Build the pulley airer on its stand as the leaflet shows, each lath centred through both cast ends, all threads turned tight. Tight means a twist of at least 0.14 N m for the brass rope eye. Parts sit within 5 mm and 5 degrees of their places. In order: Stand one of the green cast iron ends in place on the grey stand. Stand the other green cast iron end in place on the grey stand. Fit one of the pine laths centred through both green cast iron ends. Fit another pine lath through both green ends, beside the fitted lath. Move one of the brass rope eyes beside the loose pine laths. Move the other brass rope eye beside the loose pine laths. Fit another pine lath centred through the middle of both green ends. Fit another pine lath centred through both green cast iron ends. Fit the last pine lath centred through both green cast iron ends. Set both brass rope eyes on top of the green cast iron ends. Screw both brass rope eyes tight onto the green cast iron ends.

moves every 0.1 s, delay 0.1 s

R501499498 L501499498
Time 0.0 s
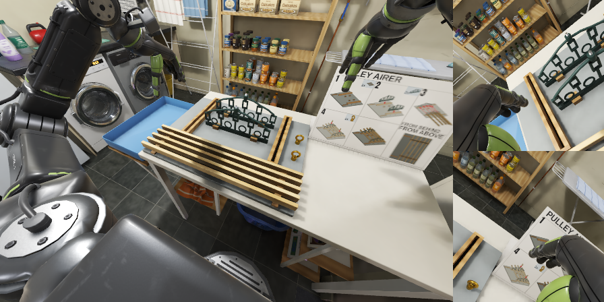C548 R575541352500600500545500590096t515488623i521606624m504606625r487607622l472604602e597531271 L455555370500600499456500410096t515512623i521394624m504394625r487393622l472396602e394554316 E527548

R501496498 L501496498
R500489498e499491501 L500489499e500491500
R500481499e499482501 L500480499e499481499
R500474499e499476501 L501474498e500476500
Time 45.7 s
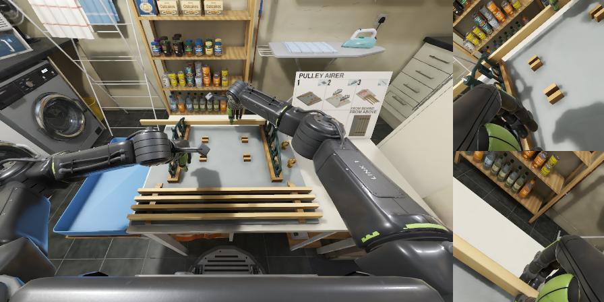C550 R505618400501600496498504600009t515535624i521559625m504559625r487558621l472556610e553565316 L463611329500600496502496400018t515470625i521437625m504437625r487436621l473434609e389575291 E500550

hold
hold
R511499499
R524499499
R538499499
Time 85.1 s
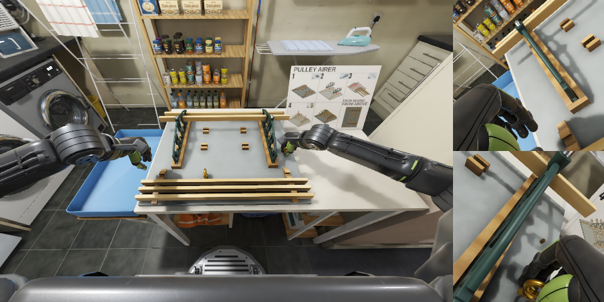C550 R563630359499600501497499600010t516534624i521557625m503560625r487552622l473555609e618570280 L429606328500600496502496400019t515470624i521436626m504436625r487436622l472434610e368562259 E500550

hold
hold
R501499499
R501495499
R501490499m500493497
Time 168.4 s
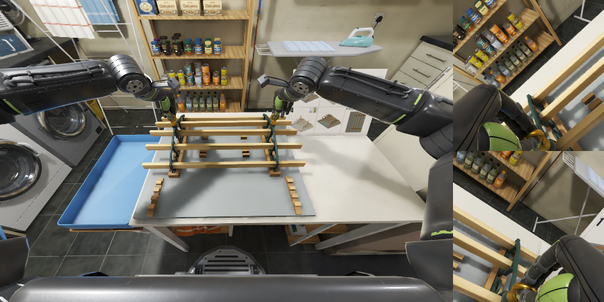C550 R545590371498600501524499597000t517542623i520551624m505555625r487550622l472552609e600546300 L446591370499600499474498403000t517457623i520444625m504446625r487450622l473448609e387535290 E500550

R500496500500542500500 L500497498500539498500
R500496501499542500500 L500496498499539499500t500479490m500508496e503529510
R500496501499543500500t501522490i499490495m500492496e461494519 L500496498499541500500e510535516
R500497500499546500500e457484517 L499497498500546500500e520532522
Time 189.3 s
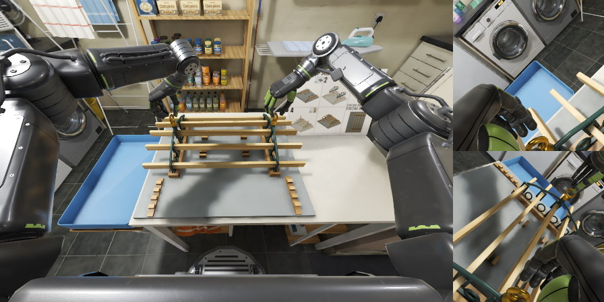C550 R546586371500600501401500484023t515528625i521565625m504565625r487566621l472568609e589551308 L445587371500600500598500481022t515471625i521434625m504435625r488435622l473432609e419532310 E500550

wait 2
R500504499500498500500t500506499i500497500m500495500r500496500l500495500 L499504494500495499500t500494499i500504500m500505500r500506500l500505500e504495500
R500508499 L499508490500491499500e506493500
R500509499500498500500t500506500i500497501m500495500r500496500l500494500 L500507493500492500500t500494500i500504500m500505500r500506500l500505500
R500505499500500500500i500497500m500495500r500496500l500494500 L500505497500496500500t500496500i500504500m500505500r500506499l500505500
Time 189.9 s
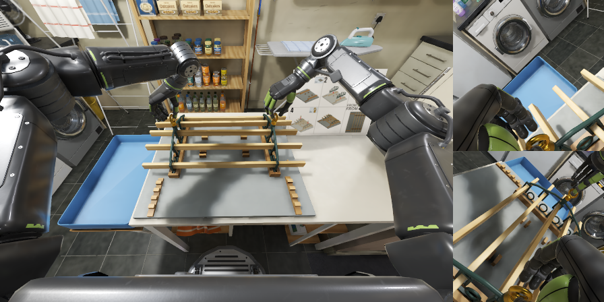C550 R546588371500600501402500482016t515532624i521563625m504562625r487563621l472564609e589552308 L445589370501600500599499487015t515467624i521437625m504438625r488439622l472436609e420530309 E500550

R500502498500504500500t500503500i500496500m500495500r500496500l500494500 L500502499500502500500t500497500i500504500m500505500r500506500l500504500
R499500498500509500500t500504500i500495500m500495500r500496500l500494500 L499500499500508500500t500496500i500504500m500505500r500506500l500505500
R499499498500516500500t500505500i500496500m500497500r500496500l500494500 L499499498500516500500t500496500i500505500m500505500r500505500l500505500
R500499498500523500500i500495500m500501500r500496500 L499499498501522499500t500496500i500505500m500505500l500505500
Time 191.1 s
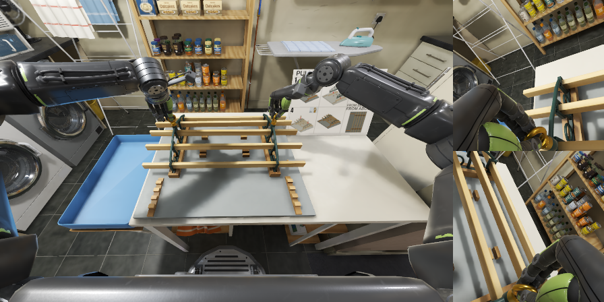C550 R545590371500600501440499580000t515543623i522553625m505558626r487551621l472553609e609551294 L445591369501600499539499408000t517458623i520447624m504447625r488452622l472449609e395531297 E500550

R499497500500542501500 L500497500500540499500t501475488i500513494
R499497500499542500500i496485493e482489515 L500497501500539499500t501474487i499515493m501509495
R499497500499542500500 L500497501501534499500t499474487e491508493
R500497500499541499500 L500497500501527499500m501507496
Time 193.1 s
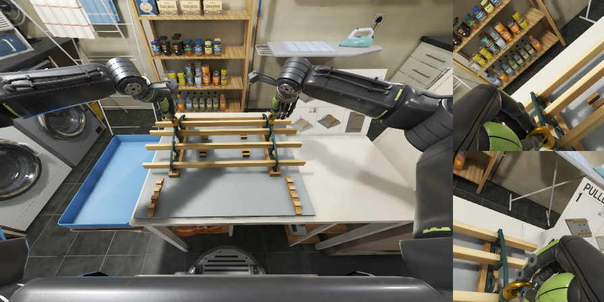C550 R545590371499600500522500598000t517545623i525550624m503552624r487550621l472552609e602546299 L445591370501600500499500400000t521459624i522446625m504445626r488452622l472449609e389534292 E500550

R499497500501480500500t498498499i501498498m500505500r500503500l500503500 L499498499t498512500i500487501m500490499r500483501l499481500
Rt498497499i502500498m500507500r500505500l500505500 L499498499t495517500i499490500m500488499r500482500l500484500
R498495500t498488500i502510500m500510500r500517500l500515500 L499495499t494514500m500486500
R499495499500499500500t498485500i499516501m501514500l500513500 L499491498t496506500m500493500l501495500
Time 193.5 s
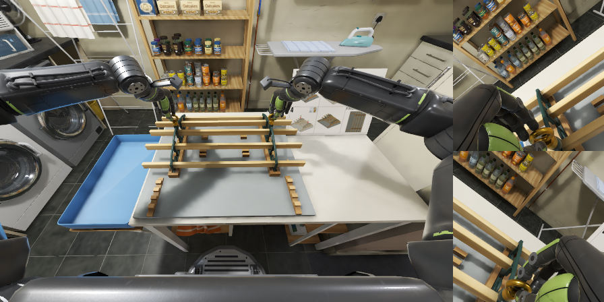C550 R545590371499600501499499600000t516539623i526551623m503557624r487552621l472554609e605546297 L445590370501600500502500400018t520469624i522434626m504438625r488437622l472434609e389534292 E500550

R500493498t499484500i495519502m501510501r500511500l500508500 L499488498t497500500i499499500m500498501
R501491498t500493501i495510502m501505501r500505500l500506500 L500488498m500500501
R501489498t501499501i497503501 L501492499
R500489499i498498501
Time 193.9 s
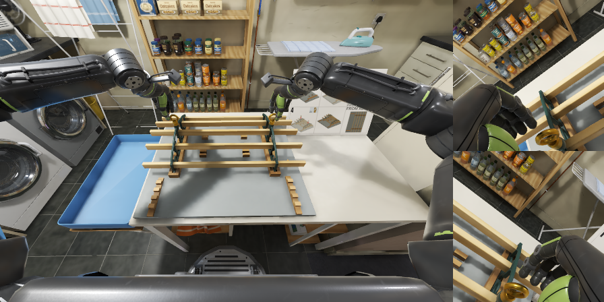C550 R545587371499600501498499600031t515523624i523570625m504569625r487568621l472568610e605545297 L445586370501600500502500400028t515475624i521432625m504432625r488432622l473430609e389532292 E500550

R500492499t500502500
hold
R500499499
hold
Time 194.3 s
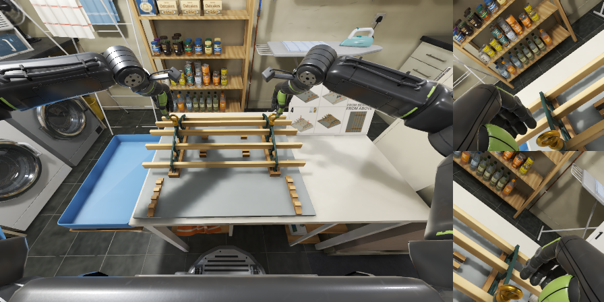C550 R545585371499600501498499600028t515525624i521568626m504569625r487569621l472570609e605544297 L445586370501600500502500400028t515474624i521432625m504431625r488432622l473430609e389532292 E500550

hold
hold
L500498499
hold
L501498499
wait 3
L505503500500501500500m500501500r500503500l500503500
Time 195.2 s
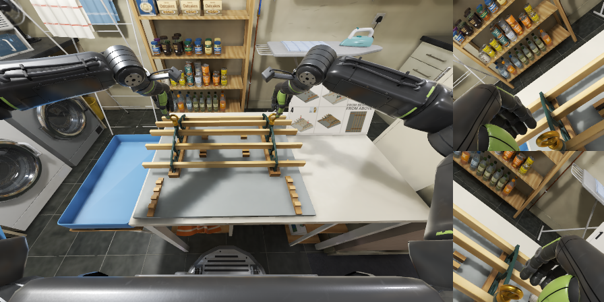C550 R545585371499600501498499600028t515525624i521568626m504569625r487569621l472570609e605544297 L445585370501600500502500400028t515474624i521432625m504431625r488432622l473430609e389532292 E500550

L510507500500502501500t500496499i500503499m500502499
L509511500t500497500i500503500m500503500l500502500
L505511499t500497500i500502500m500501500
L502507499t501493499i500503500m500502500
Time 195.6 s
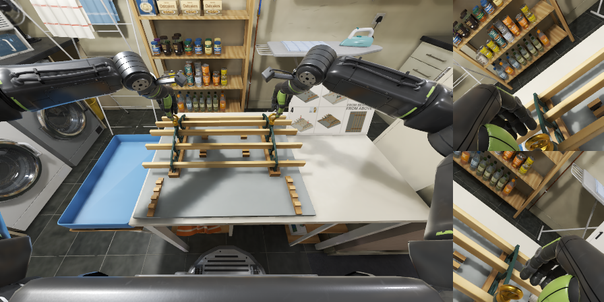C550 R545585371499600501498499600028t515525624i521568626m504569625r487569621l472570609e605544297 L448590370500600500501500400022t515471624i521435625m504434625r488434622l473432609e391534294 E500550

Lt500500501i500501500m500501500
Lt500496499i500503499m500503499
Lt499499501i500504500m500505500r500505500l500505500
Lt499497500
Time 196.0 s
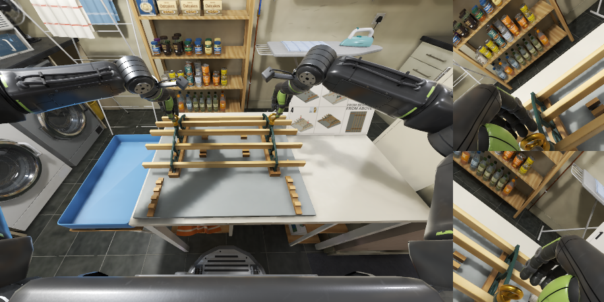C550 R545585371499600501498499600028t515525624i521568626m504569625r487569621l472570609e605544297 L448591371500600500501500400015t515468624i521438625m504437625r488435622l473433609e391534294 E500550

Lm500504501r500505500l500505500
Lt500497500i500504500m500505500r500505500l500505500
Lm500505500r500505500l500505500
Lt500497500i500504500m500506499r500505500l500505500
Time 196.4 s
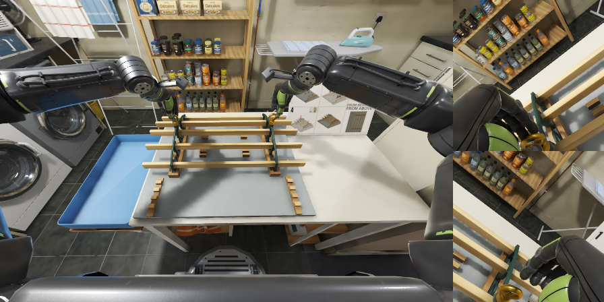C550 R545585371499600501498499600028t515525624i521568626m504569625r487569621l472570609e605544297 L448590371500600500501500400008t515465624i521442625m504443625r488442622l473440609e391534294 E500550

Lt500497500i500504500m500505500r500505500l500505500
Lt500497500i500504500m500501500r500505500l500505500
Lt500497500i500504500l500504500
Li500499500m500499499
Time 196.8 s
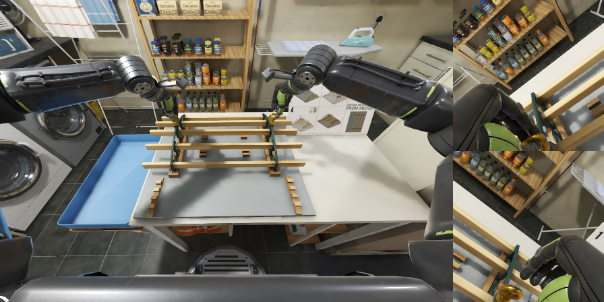C550 R545585371499600501498499600028t515525624i521568626m504569625r487569621l472570609e605544297 L448590371500600500501500400003t515462624i521445626m504444626r488448622l473446609e391534294 E500550

Lt500496499i500502499m500504499r500503500l500503500
Lt501492497i500505498m500505498
Li500506498
Lt501492497i499507498m501506498r500501500l500502500
hold
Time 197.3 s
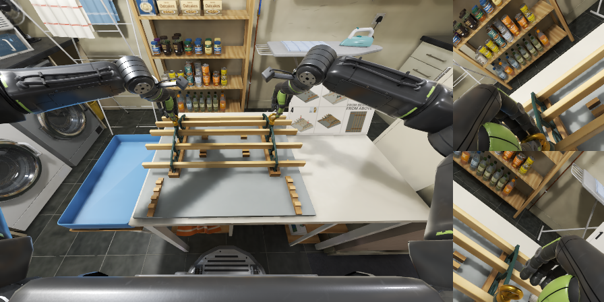C550 R545585371499600501498499600028t515525624i521568626m504569625r487569621l472570609e605544297 L448591370500600500501500400000t515461624i521446625m504446626r488451622l472449610e391534294 E500550

hold
Li500505498
L498498498
L497498498
L496498498t501492497i500506498
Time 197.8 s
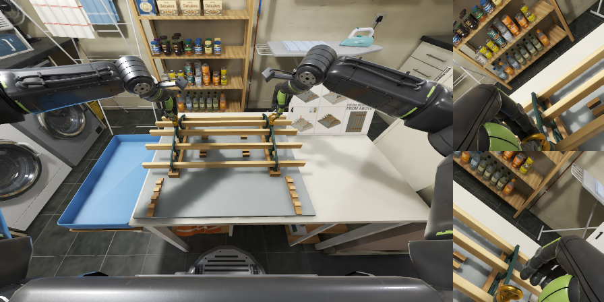C550 R545585371499600501498499600028t515525624i521568626m504569625r487569621l472570609e605544297 L447591370500600500501500400000t515461624i521446625m505446626r488451622l473450609e391534293 E500550

L496498498t501493498i500505498m500504498
L497498498t500498499i500502499m500501499
Lt500501500i500499500m500499500r500499500l500499500
Lt500503500i500497500m500497500r500496500l500496500
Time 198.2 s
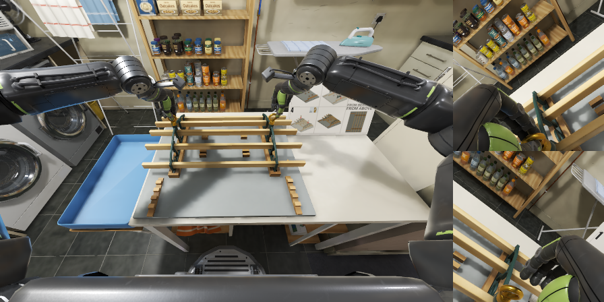C550 R545585371499600501498499600028t515525624i521568626m504569625r487569621l472570609e605544297 L446591370500600500501500400002t515461624i521445625m505444626r488451622l473450609e390534293 E500550

Lt500505500i500495500m500495500r500494500l500495500
Lt500514500i500486499m500489499r500482500l500481500
Lt500511501i500487500m500488499r500483501l500482500
R500499499 Li500492500m500492499r500489500l500487500
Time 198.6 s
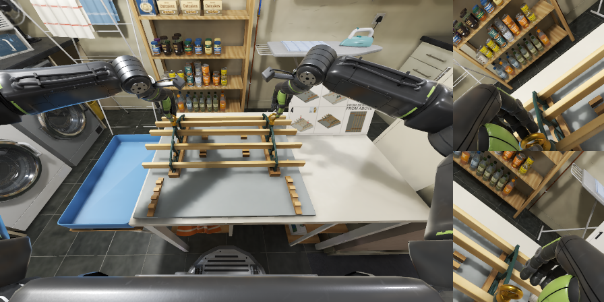C550 R545585371499600501498499600028t515525624i521568626m504569625r487569621l472570609e605544297 L446590370500600500501500400024t515472624i521433625m504434625r488436622l472434610e390534293 E500550

Lr500495500l500495499
hold
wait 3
L500498499
L500497499
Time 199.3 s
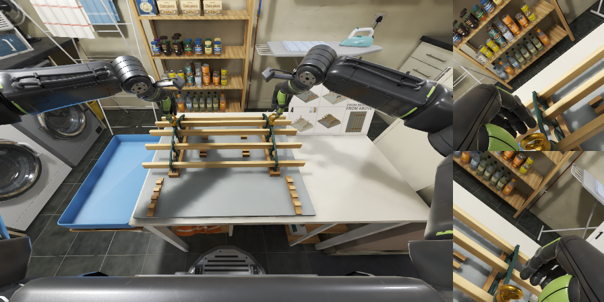C550 R545585371499600501498499600028t515525624i521568626m504569625r487569621l472570609e605544297 L446590370500600500501500400028t515475625i521431625m504431625r488431622l473429609e390534293 E500550

L500493499
L500490499
L500488499
L500489499
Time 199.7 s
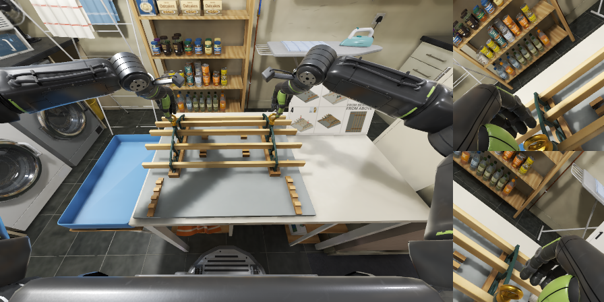C550 R545585371499600501498499600028t515525624i521568626m504569625r487569621l472570609e605544297 L446588370500600500501500400028t515475625i521431625m504431625r488431622l473429609e390534293 E500550

L500492499
hold
hold
hold
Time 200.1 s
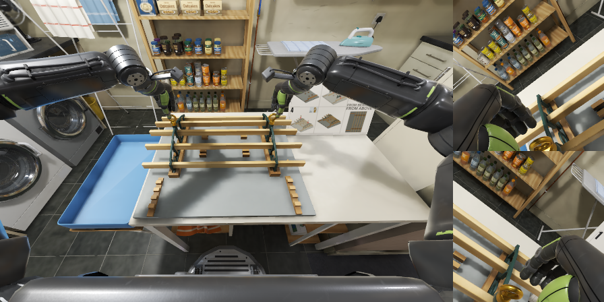C550 R545585371499600501498499600028t515525624i521568626m504569625r487569621l472570609e605544297 L446585370500600500501500400028t515475625i521431625m504431625r488431622l473429609e390533292 E500550

R496502498500496500500t500503500i500497499m500499500r500497500l500497500
R492506498500493499500t501509498i499493498m500498499
R493510498500494499500t500503499i500497499m500499499l500498500
R496512499t501508498i500495499m500497499r500494500l500495500
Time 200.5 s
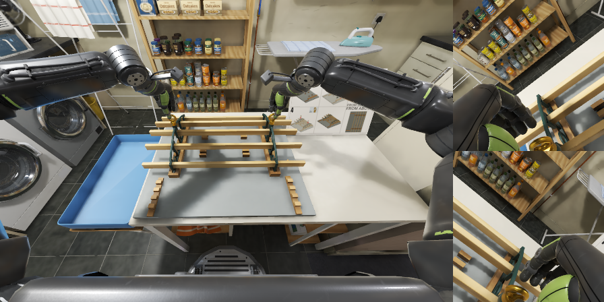C550 R543587371500600501491499600019t516531623i521563624m504567624r487566621l472568610e605546297 L446585370500600500501500400028t515475625i521431625m504431625r488431622l473429609e390533293 E500550

R499508499500499500500t499500501i500498501m500497501r500495500l500494500
Rm500497501r500495500l500494500
Rt499499502i500498501m500497501r500495500l500494500
Rt500502501i500496500m500495500r500495500l500494500
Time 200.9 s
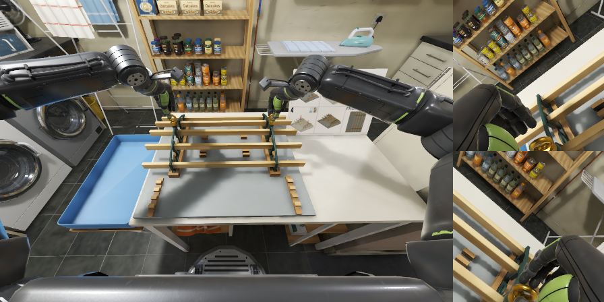C550 R542590371500600501490499599016t515531624i521561625m504564625r487560621l472561610e605547297 L446585370500600500501500400028t515475625i521431625m504431625r488431622l473429609e390533292 E500550

Rt500504500i500495500m500495500r500495500l500494500
Rt500506500i500495500m500495500r500495500l501494500
Rt500506500i500495500m500495500r500495500
Rt500505500i500499500m500495500r500496500
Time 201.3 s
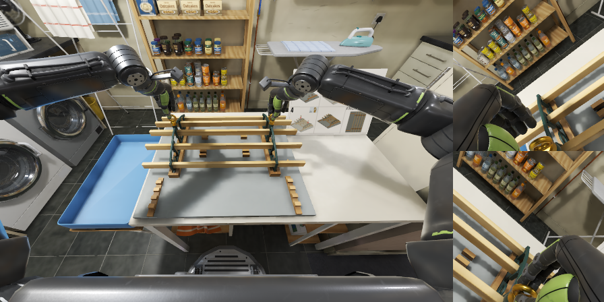C550 R542590371500600501490499599005t515537625i521556626m504558626r487554622l473554610e605547297 L446585370500600500501500400028t515475625i521431625m504431625r488431622l473429609e390533292 E500550

Rt500506500m500495500
Rt500503499i500496499m500499499r500497500l500498500
Rt502514494i499489496m500496497
Rt503524489i499484494m501493496
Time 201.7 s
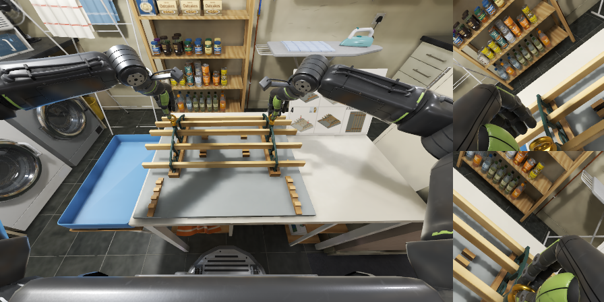C550 R542590371500600501490499599000t515540624i521555626m504556625r487550622l473552610e605547297 L446585370500600500501500400028t515475625i521431625m504431625r488431622l473429609e390533292 E500550

Rt503525488i499484493m501492496
hold
R501498499t503523489
R502498499t503524489i498484493
R504497499t503527487i497482492m500492496
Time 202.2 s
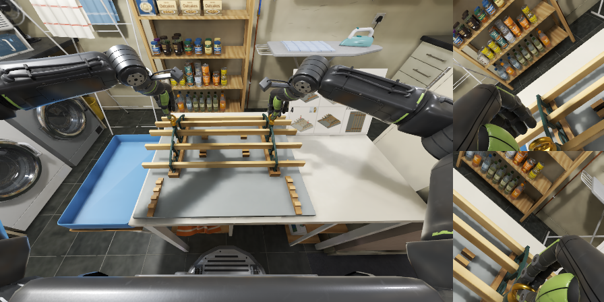C550 R543590371500600501490499599000t516542623i522554626m505555625r487549622l473551610e605547297 L446585370500600500501500400028t515475625i521431625m504431625r488431622l473429609e390533292 E500550

R505498499
R505498498
R504497498499501500500
R502497499500507500500t505527486i490482491
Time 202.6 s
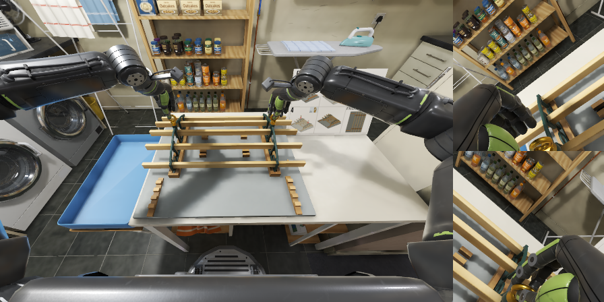C550 R545590371500600501490499600000t513543623i529553625m505555625r487549622l473551610e606547296 L446585370500600500501500400028t515475625i521431625m504431625r488431622l473429609e390533292 E500550

R501497500500515500500t508523489e491494507
R500497500500522500500t509519492i492484493m500493497r500499499
R500497500499527500500t511522490i495482492m500492496r501498499 L500499499
R500497500499530500500t512526488i495483492m500491496
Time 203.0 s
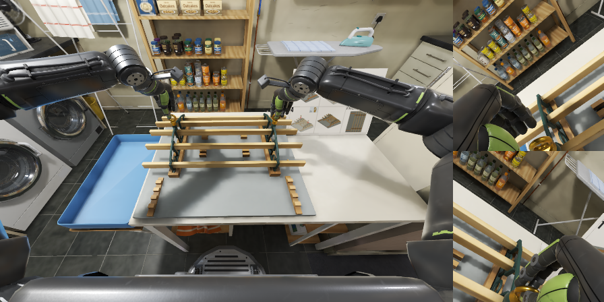C550 R545590371499600501515499599000t510542623i525552625m505556625r487550622l473551610e602545299 L446585370500600500501500400028t515475625i521431625m504431625r488431622l473429609e390533292 E500550

R500498500500530499500t514528486i495484491m500489494
R501498499500530499500t517528486i497485493e475494516
R501498499499530500500t519528486i497487494m499486494r500501501
R501498499499526500500t520528486i501489495m499485493
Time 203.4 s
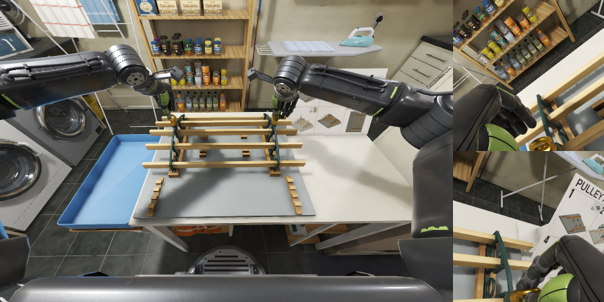C550 R545590372500600502556499583000t506542623i517550624m506559626r488548621l473551610e593544305 L446585370500600500501500400028t515475625i521431625m504431625r488431622l473429609e390533292 E500550

R501498498499520499500t522529485i503491496m498487494
R501498497498512499500
Rt525530485i500492496
hold
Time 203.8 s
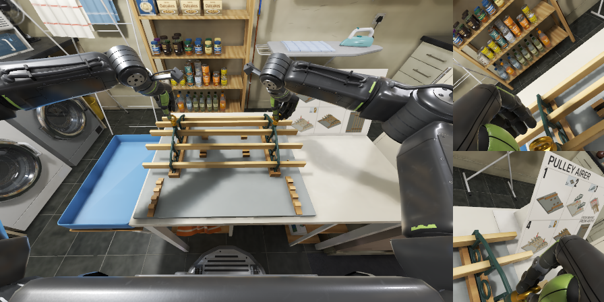C550 R545590372500600502573499568000t503542622i521548623m506562627r488550622l473551610e589544307 L446586370500600500501500400028t515475625i521431625m504431625r488431622l473429609e390533292 E500550

R502499497499499500500
R501499497498485499500
R501499497498469499500m499483492e521498488
R501499497498458499500
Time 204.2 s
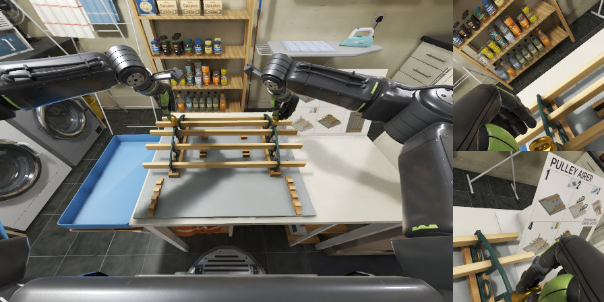C550 R545590372500600502562498579000t505542622i521549624m505561627r488550622l473551610e594544304 L446586370500600500501500400028t515475625i521431625m504431625r488431622l473429609e390533292 E500550

R502499498498453500500t514523490i499492496m500488494
R501499499499460500500t504508498i499495498m500498499
R501498499500472500500t494499499i499496498m500505501r500503501l500501500
R499498500500484500500t493496499i499497498m500508501r500505501l500504500
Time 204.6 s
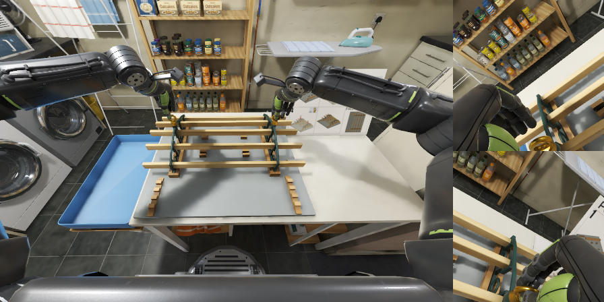C550 R545590371500600501507499600000t511542623i522556626m505557625r488546621l473551610e604547298 L446585371500600500501500400028t515475625i521431625m504431625r488431622l473429609e390533293 E500550

Rt494495499i500499498m500509501r500504500l500505500
R499498499t502485500i500512500m500511500r500521501l500517500
R500496498t507484501i500514500m500506500r499520500
R500492498t508488501i500512500m499502499r500512499l500508500 L500498498500500500500
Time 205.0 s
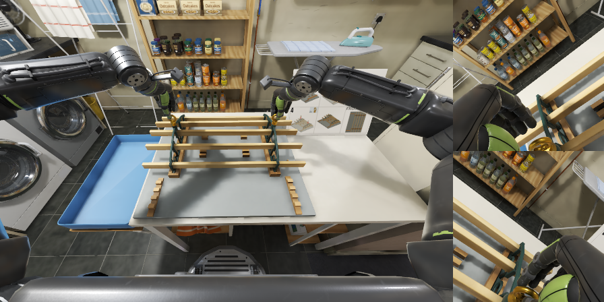C550 R545590371500600501498499600019t507531623i521561625m505569626r488560622l473562610e605547297 L446586370500600500501500400028t515475625i521431625m504431625r488431622l473429609e390533292 E500550

R500490498t506497501i500504500r500505500l500505499
R500489499t503502500r500501500
R500489499
R500492499t501501500
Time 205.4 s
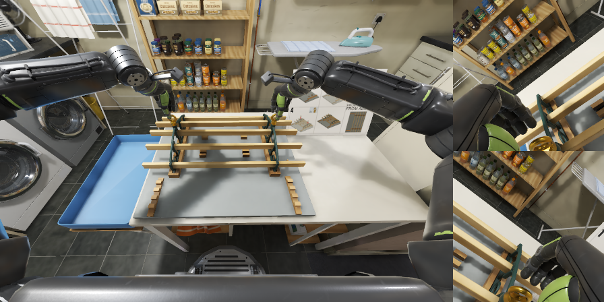C550 R545586371500600501498499600030t514524624i521569625m504569625r488569621l473570609e605545297 L446586370500600500501500400028t515475625i521431625m504431625r488431622l473429609e390533293 E500550

hold
hold
hold
R503491496e501493498 L497491496
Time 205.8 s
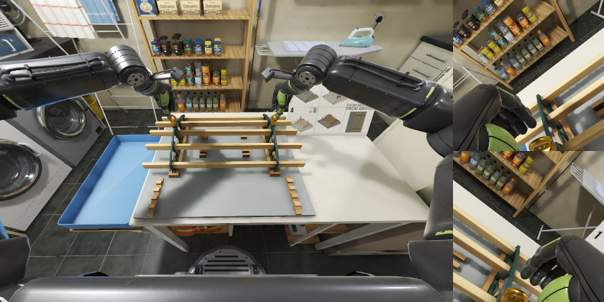C550 R545585371500600501498499600029t515525624i521569625m504569625r488569621l473571609e605545297 L446586370500600500501500400028t515475625i521431625m504431625r488431622l473429609e390533293 E500550

R508482491 L493482491
R521476479500500499500 L480476478
R533476466 L468476465e472497466
R542477457 L459477457500499500500e467501456
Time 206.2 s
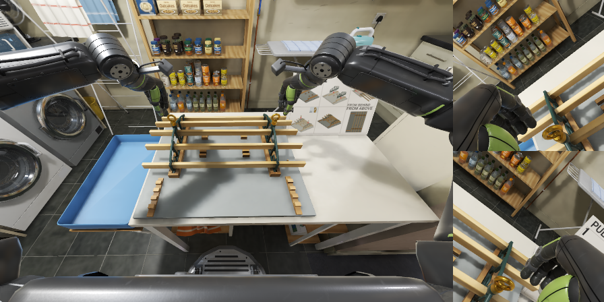C550 R553577363501600501498499600029t515525624i521569625m504569625r488569621l473571609e612541289 L438577362500600500501500400028t515475625i521431625m504431625r488431622l473429609e383531283 E500550

R543479456 L458479455
R537485463 L465485462
R527489474 L474489474
R514494487 L486494487
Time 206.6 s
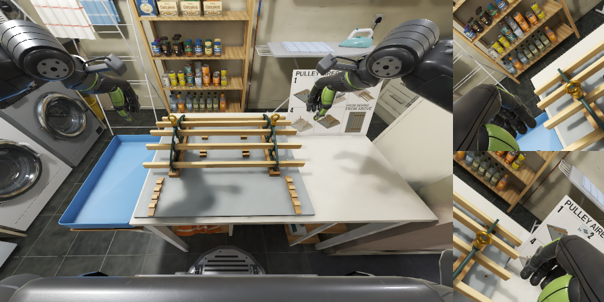C550 R569570349501600501498499600029t515525624i521568625m504569625r488569621l473571609e624543274 L423571348501600500502500400028t515475625i521431625m504431625r488431622l473429609e372535268 E500550

hold
hold
hold
hold
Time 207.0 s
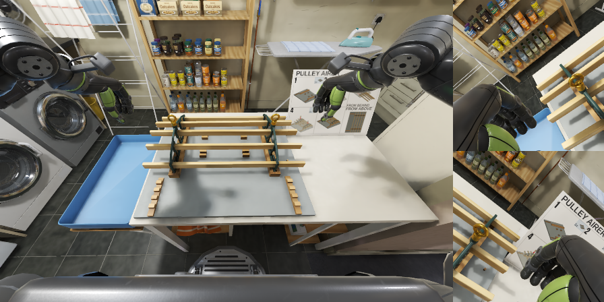C550 R570570347501600500498500600029t515525624i521568625m504569625r488569621l473571609e624543272 L422570346500600499502499400028t515475625i521431625m504431625r488431622l473429609e371536266 E500550

hold
hold
hold
hold
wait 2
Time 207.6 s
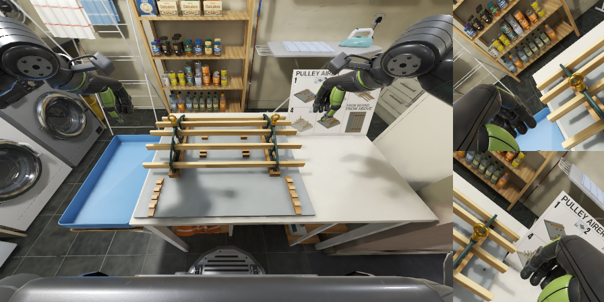C550 R570570347501600501498499600029t515525624i521568625m504569625r488569621l473571609e624543272 L422570346500600499502499400028t515475625i521431625m504431625r488431622l473429609e371536266 E500550

hold
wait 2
R501499499
hold
hold
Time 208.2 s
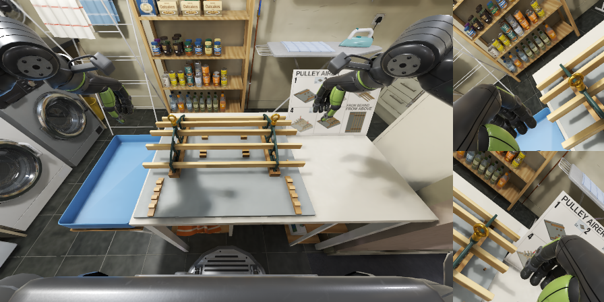C550 R570570347501600501498499600029t515525624i521568625m504569625r488569621l473571609e624543272 L422570346500600499502499400028t515475625i521431625m504431625r488431622l473429609e371536266 E500550

done
